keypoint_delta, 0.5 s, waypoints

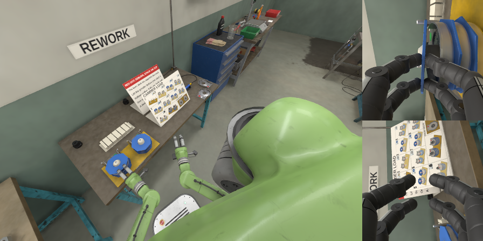R -22 695 384, -21 16 97, 3 99 -15, 16, tips 18 -16 147, 18 16 146, -18 16 147, -18 -16 147. L -344 752 214, -79 14 60, 11 99 -8, 0, tips 19 8 146, 18 -6 147, -18 -7 146, -18 7 146. Base. Camera 859, 0 80 61, 100 0 0

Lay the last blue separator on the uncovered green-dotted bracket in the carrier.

R500500500500496501500505500t500501500i500500501m500500500r500499500 L500500500501509500499491501t500506500i500493500m500494500r500507500 B500500500
